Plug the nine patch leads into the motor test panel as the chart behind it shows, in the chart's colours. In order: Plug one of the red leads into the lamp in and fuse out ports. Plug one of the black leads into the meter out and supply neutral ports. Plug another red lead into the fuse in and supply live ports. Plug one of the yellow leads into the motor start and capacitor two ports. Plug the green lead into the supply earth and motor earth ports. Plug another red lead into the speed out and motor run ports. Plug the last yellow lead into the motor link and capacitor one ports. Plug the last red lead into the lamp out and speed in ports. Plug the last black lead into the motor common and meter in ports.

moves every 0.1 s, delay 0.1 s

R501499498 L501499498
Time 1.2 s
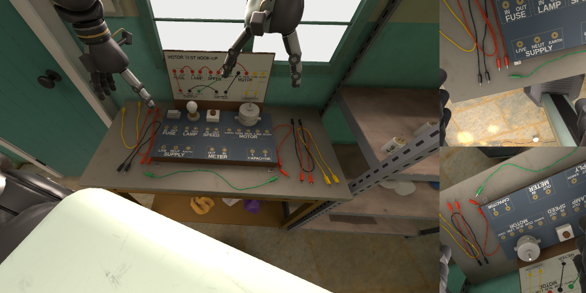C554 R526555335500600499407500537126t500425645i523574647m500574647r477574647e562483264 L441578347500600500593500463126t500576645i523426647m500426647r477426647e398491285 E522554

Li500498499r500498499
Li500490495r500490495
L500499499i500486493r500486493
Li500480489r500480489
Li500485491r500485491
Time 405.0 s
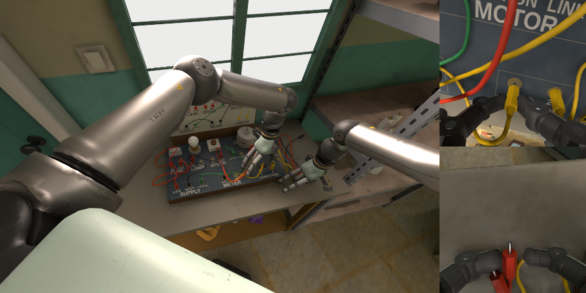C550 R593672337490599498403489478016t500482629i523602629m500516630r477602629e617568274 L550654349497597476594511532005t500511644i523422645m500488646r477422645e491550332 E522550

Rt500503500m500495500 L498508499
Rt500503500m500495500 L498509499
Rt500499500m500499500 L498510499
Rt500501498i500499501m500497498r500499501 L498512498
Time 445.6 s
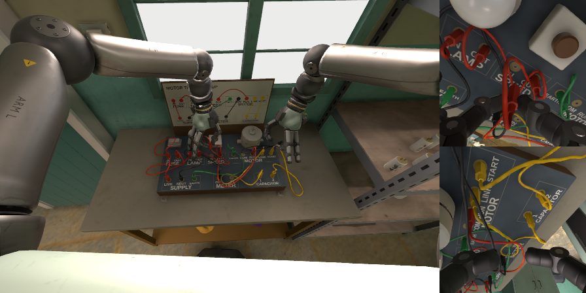C553 R555631347468589467547485413022t500479629i523601631m500519631r477599633e606538305 L495639353508597478585505552005t500512644i523422645m500489646r477422645e439536321 E502553

R529517538509494487500 L498511499
R524520537509494488500 L498503499
R521525535508494488500
R517529530508494487500e465528515
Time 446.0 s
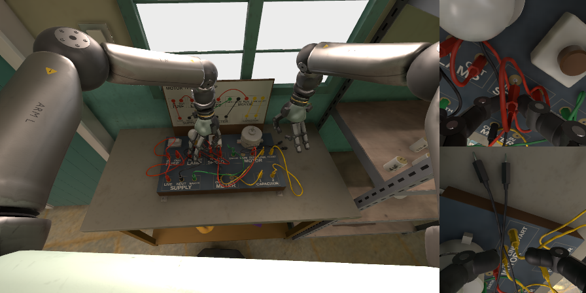C553 R571640366489597478554487417022t500479629i523601631m500519631r477599633e590540313 L495644354505598479584507553005t500512644i523422645m500489646r477422645e442540321 E502553

R511532522508493487500e473531511
R506533512507494489500e481527506
R503530505505496493500e488526505
R501522502503499497500e490523503
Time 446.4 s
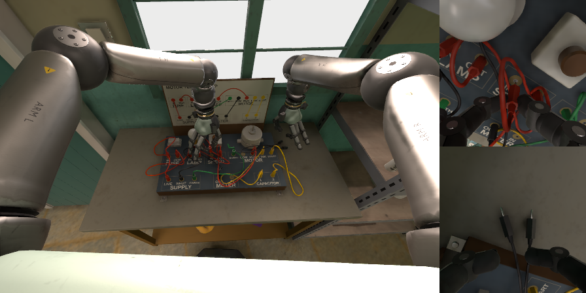C553 R576652375505599486558486420022t500479629i523601631m500519631r477599633e583548315 L495644353505598478584507553005t500512644i523422645m500489646r477422645e442539321 E502553

R500514499e492519502
R499504499e494509502
hold
hold
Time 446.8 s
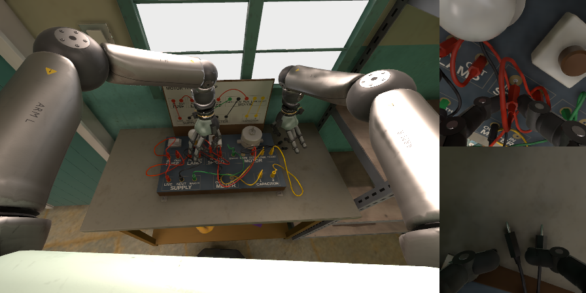C553 R576659376508599489559486420022t500479629i523601631m500519631r477599633e582555316 L495644353505598479584507553005t500512644i523422645m500489646r477422645e442540321 E502553

hold
hold
R498499497 L499500499
hold
hold
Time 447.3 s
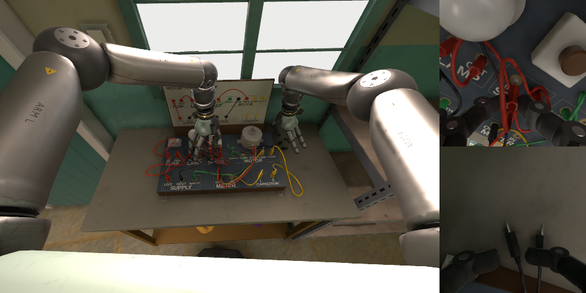C553 R576659376508599489559486420022t500479629i523601631m500519631r477599633e582555316 L495644353505598479584507553005t500512644i523422645m500489646r477422645e442540321 E502553

L499500499
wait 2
R501503498501495501500 L501503496501500502500
R502506497503491502500 L503505494502500504500
R504507496504489503500e518504495 L503503495
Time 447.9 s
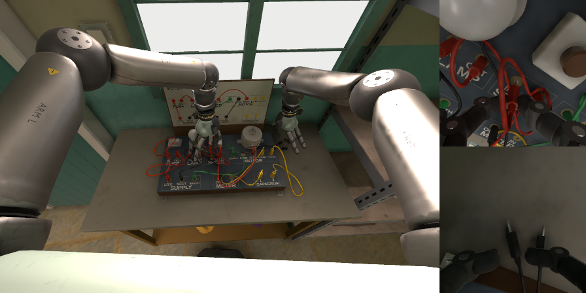C553 R576660375508599490563488423022t500479629i523601631m500519631r477599633e583554316 L496645353503598479584509554005t500512644i523422645m500489646r477422645e443540321 E502553

R504508496504489503500e517506495
R503510497e505509498 L500499499
R500510499500498501500
R498508499
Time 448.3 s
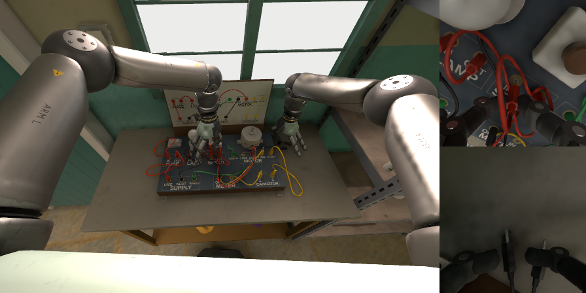C553 R578665375505600495572493430022t500479629i523601631m500519631r477599633e590556314 L496646352502598480584509553005t500512644i523422645m500489646r477422645e444540322 E502553

R498506498
R500503498
hold
Rt500501500
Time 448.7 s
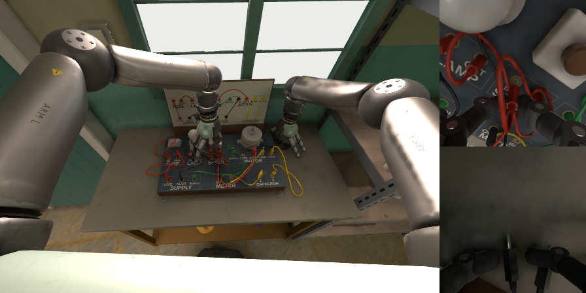C553 R578667375505600495572493431022t500479629i523601631m500519631r477599633e589558314 L496646352502598480584509553005t500512644i523422645m500489646r477422645e444540321 E502553

hold
R499499499 L499500499
R500500499 L499502498
R500502499t500502500i500501499m500498500 L500504498
R500501499t500505500m500495500 L500506498
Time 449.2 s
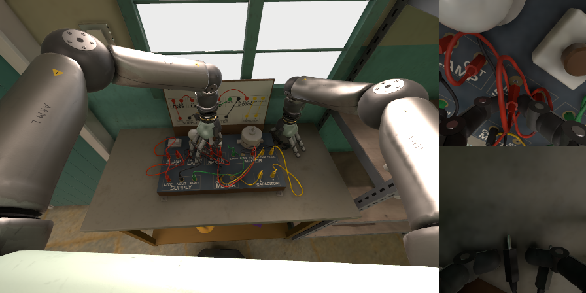C553 R578667375505600495572493431021t500479629i523601631m500519631r477599633e589558314 L496647352502598480584509553005t500512644i523422645m500489646r477422645e444541321 E502553

Rm500495500 L499506499
Rt500504500i500502498m500495500 L499507499
Rt500503500m500495500 L499509498
Rt500503500m500495500 L499510498
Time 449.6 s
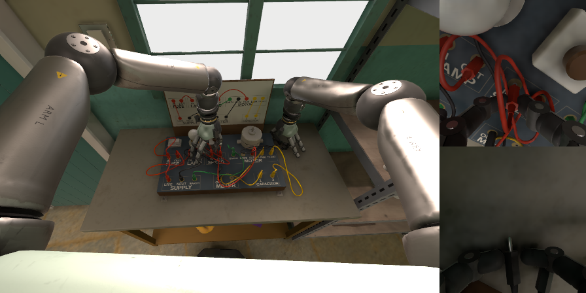C553 R578668376505600495572493431012t500484629i523600631m500514631r477599633e588559314 L496649353502598480584509553005t500512644i523422645m500489646r477422645e445542322 E502553

Rt500504500m500495500 L499511498
Rt500500498i500502498m500497498 L499512498
Rt500502497i500499500m500495496r500501499 L498514498
Ri500495504m500494495r500497503
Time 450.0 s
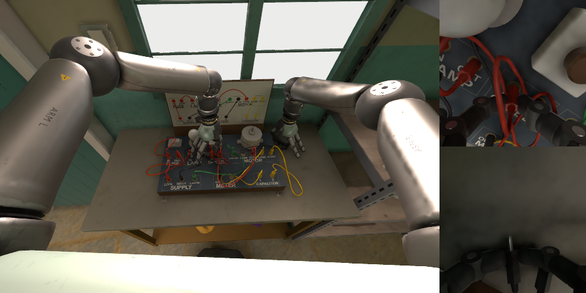C553 R578668376505600495572493431008t500485630i523600632m500512632r477599633e588559315 L496650353502598480584509554005t500512644i523422645m500489645r477422645e445543323 E502553

Rt500504498i500494505m500493497r500494505 L498510498
Ri500495504r500494504
Ri500497502m500494498r500494504 Lm500539475
Ri500497502
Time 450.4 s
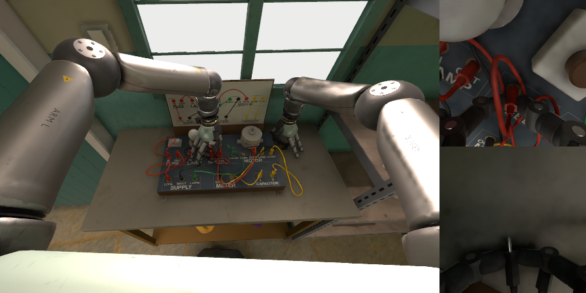C553 R578668376505600495572493431007t500485628i523592638m500510631r477593637e588559315 L496651353502598480584509554005t500511643i523422645m500488645r477422645e445544323 E502553

Rm500494497r500494504
R499496500i500497502r500494504
R499493499
R500491499
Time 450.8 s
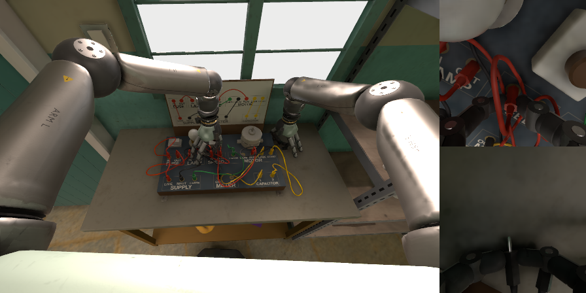C553 R578667376505600495572493431007t500485629i523589640m500510631r477587641e588559315 L496651353502598480584509554005t500511643i523422645m500488645r477422645e445544323 E502553

R500490500
R500489500
R499489499
hold
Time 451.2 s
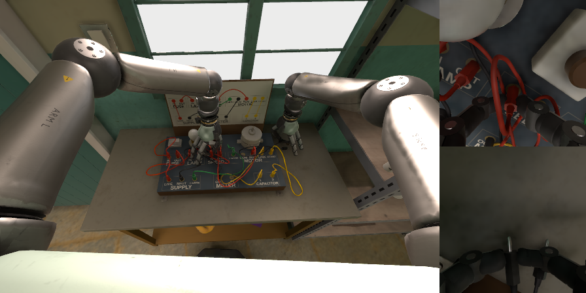C553 R578664376505600495572493431007t500485629i523587641m500510631r477584643e589556315 L496651353502598480584509554005t500511643i523422645m500488645r477422645e445544323 E502553

R499497500
hold
hold
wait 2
R500500501
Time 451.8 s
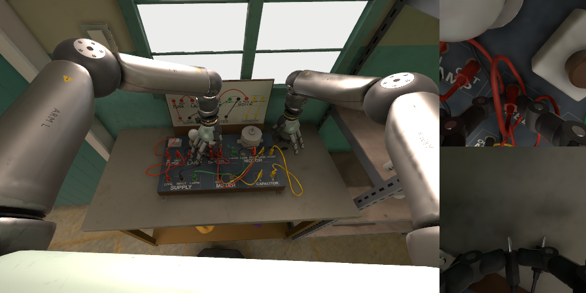C553 R578662376505600495572493431007t500485629i523587641m500510631r477584643e590555315 L496651353502598480584509554005t500511643i523422645m500488645r477422645e445544323 E502553

hold
hold
hold
hold
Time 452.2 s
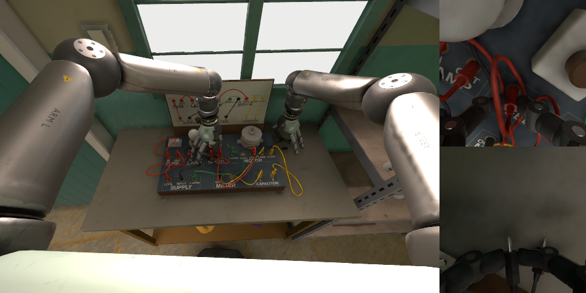C553 R578662376505600495572493431007t500485629i523587641m500510631r477584643e589555315 L496651353502598480584509554005t500511643i523422645m500488645r477422645e445544323 E502553

R499489499t500505498i500501499m500491495r500502499 L498506498t500475486m500538475
R498478499t500510495i500503498m500484489r500504498 L498502498t500484492i500493497m500528485r500493496
R497469499498499505500t500516490i500502499m500476481 L498502498t500499499i500483491m500508497r500486492
R497464497496498511500t500516490i500499501m500476481r500504498 Lt500509501i500481488m500494501r500478486
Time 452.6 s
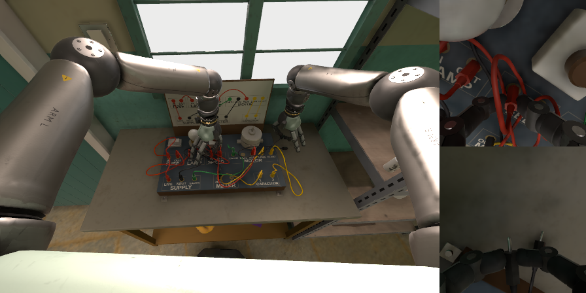C553 R577656376504600494572493431006t500486628i523589640m500510630r477587641e591552314 L496651353502598480584509553006t500511644i523419643m500488646r477419644e445543322 E502553

R496457496495497513500t500516490i500498501m500475481r500502499 L499502498t500510501i500480486m500492501r500481487
R494452494494497514500i500499500 L499500498t500510501i500484487m500492501
R491451491495497514500r500499500 L499489498t500508501i500487488m500495501
R487454485495497513500 L500477499i500494494m500499500
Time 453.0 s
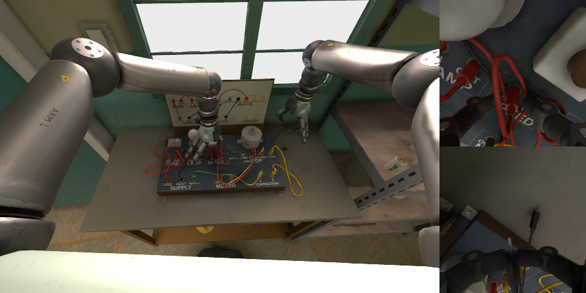C553 R575637374485598487575503434005t500487628i523585643m500510630r477589640e594544311 L496651352502598480584509553022t500521645i523397629m500481646r477398630e444544322 E502553

R479466476495497513500r500498501 L503466497i500497497
R470479470495498514500r500495503e517489490 L505459496501500501500t500501500i500497497
R463490469495498514500e516496491 L510453494507499501500t500498500i500498498
R458494473495498514500e512506495 L515451491513497500500t500497500i500501501
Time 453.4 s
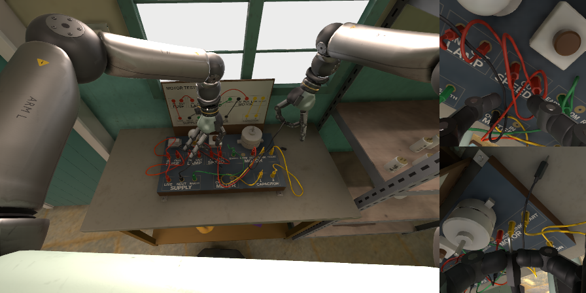C553 R562624363464591479576515437005t500487628i523584643m500510630r477584642e604535306 L499633351501599485584507554026t500524645i523394626m500480646r477397629e442532320 E502553

R455496476496498514500e508514498 L520452488516496499500i500502502
R453497478496498515500e506516499 L526454487516496499500i500503502
R455497480496498515500 L532459485516496499500i500502501
R460498482497498514500 L534465485516496499500
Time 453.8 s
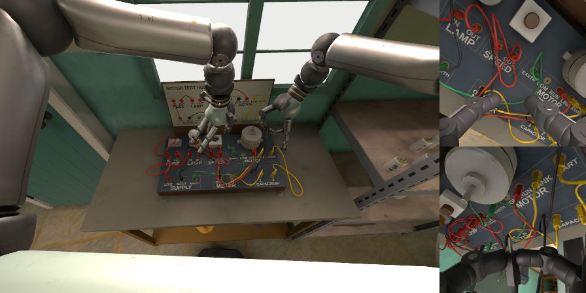C553 R546623355449582473574525438005t500487628i523584643m500510630r477583643e609540305 L508615348503600506581494559023t500521645i523397629m500480646r477397629e440522317 E502553

R464498484497498514500 L533471486517496499500
R468498487497498515500 L529479489517496498500i500500501
R474499490497498515500 L522491494516496498500e523489493
R479500491497499514500 L516499498515497498500i500500501
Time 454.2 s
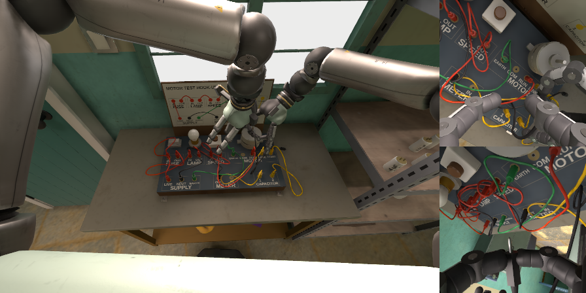C553 R529621349432566467568540439005t500487628i523584643m500510630r477583643e611550304 L523604343504594534576475560023t500521645i523397629m500480646r477397629e451511312 E502553

R488499495498500508500 L508502500509498499500
hold
R498499499500500501500 L498500499501500499500i500499499
L498499499
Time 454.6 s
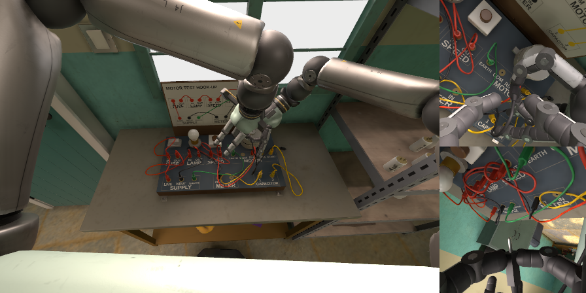C553 R526621348428560466565543438005t500487628i523584643m500510630r477583643e611553304 L525605343504591542575470559023t500521645i523399630m500480646r477397629e454511311 E502553

L499499499500500500500
R500499499
hold
hold
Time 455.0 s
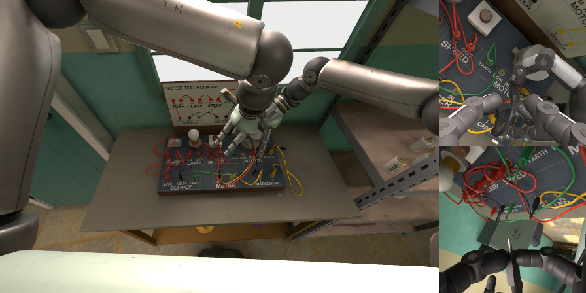C553 R526621348427560466565544438005t500487628i523584643m500510630r477583643e612553303 L525605344505591542575469559023t500521645i523399630m500480646r477397629e454511311 E502553

hold
L498503499501495496500
L499507499503490492500
L499509499503488491500
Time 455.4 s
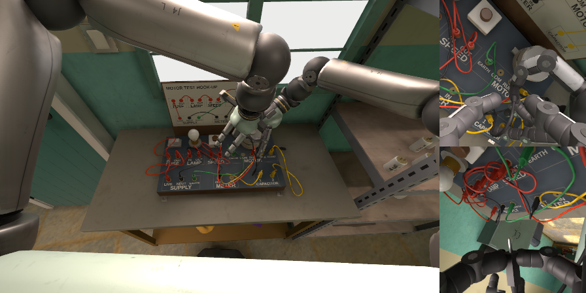C553 R526621348427560466565544438005t500487628i523584643m500510630r477583643e612553303 L525606344506590543570466562023t500521645i523399630m500480646r477397629e454511312 E502553

L500510500503489491500
L503513502502493495500
L506516503
L506514503
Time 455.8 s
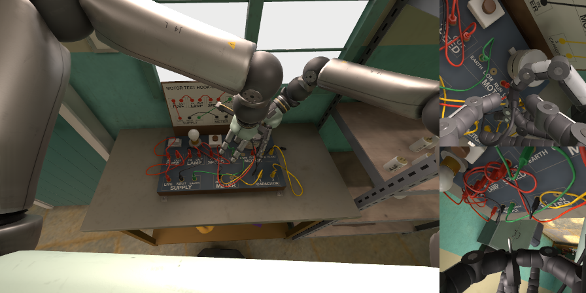C553 R526621348428560466565544438005t500487628i523584643m500510630r477583643e612553303 L527611345509588547558457569023t500521645i523399630m500480646r477397629e454516314 E502553

L503511502
L501505500
hold
L499499499500500499500
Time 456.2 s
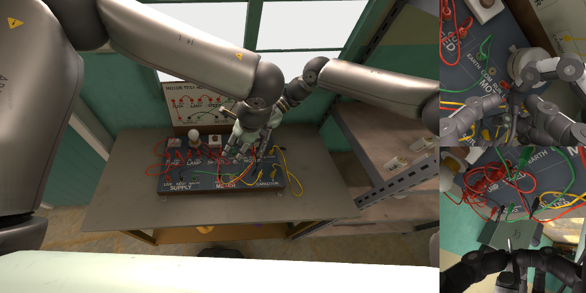C553 R526621348427560466565544438005t500487628i523584643m500510630r477583643e611553303 L528615346508588547558458569023t500521645i523399630m500480646r477397629e456519315 E502553

Lt500498500m500501500
Lt500495500m500505500
hold
Lt500495500m500505500
